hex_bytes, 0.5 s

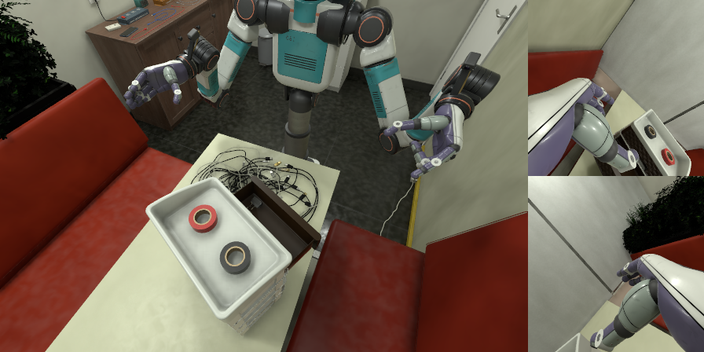R -281 360 512, 3 17 -98, -99 -10 -4, 93, tips 15 -10 122, 21 103 119, 4 105 123, -13 105 119, -28 101 98. L 259 354 319, -95 26 -19, -23 -16 96, 54, tips 15 1 122, 16 -99 120, 7 -37 87, -9 -32 79, -18 -32 71. Camera 826, -2 80 60, 100 2 0

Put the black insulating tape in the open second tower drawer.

80080080080080080000080080080080080080080080080080080080080080080083D6BDDB68DF57385AAC380E6DD7F38018E08298008197CE80180B7D580C80C7D2
